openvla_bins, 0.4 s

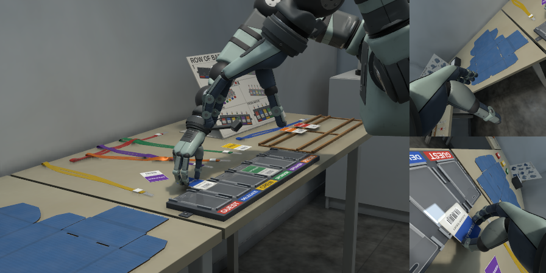R -36 101 1257, -1 96 26, -57 21 -79, 39, tips 12 10 105, 20 60 105, 5 62 105, -8 36 47. L 58 -24 744, 2 97 24, 98 3 -20, 81, tips 13 10 103, 18 -89 104, 3 -90 105, -11 -90 102. Base. Camera 427, -2 -97 -24

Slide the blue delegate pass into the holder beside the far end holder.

134 129 124 128 128 128 78 128 128 128 128 128 128 128 128 128 128 128 128 128 128 128 128 128 128 255 128 128 128 128 128 128 128 128 128 128 128 128 128 128 128
